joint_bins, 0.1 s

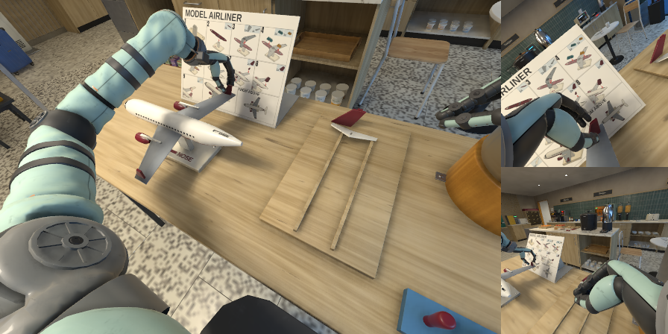R joints 92 75 -56 126 97 -51 104, 466 -38 277, -13 73 -67, 98 18 0, 0, tips 11 34 103, 19 40 105, 3 41 105. L joints 48 77 -17 86 103 -79 37, 595 429 142, 1 -16 -99, -100 3 -2, 20, tips 13 -23 105, 18 -56 105, 3 -56 105. Torso joints 182. Base. Head 32 42. Camera 169 45 472, 48 39 -78, 52 -85 -11

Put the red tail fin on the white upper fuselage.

128 128 128 128 128 128 128 0 128 128 128 128 128 128 128 128 128 133 130 128 126 132 123 129 65 128 128 128 128 128 128 128 128 128 128 128 128 128 128 128
